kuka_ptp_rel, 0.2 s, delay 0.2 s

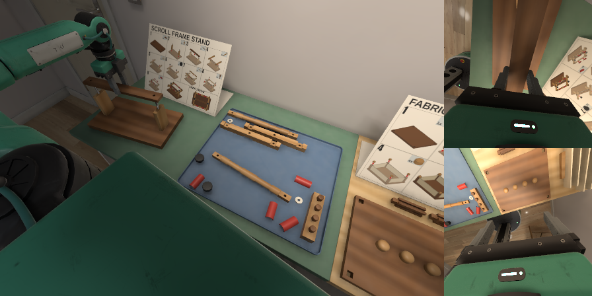R joints 115 65 -92 118 -71 103 -125, 462 -319 388, 0 0 -100, 0 -100 0, 110. L joints 101 98 -104 89 -92 87 -82, 398 730 186, 0 1 -100, 96 29 0, 39. Torso joints 669. Base. Head 37 53. Camera 113 46 652, 48 36 -80, 60 -80 0

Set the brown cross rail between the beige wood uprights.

L: PTP_REL {A1 -0.33, A2 -0.17, A3 -0.24, A4 -0.01, A5 -0.12, A6 -0.42, A7 0.43}
L: GRIP(29.5)
